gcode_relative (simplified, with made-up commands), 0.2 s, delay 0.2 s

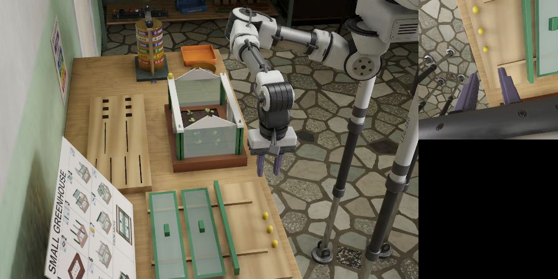R 586 286 175, 1 0 -100, 100 -2 1, 32. Base. Camera 906 1211 1013, -14 -78 -61, -99 17 1

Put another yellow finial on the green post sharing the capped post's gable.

G91 G1 X-0.1 Y-0.6 Z-42.4
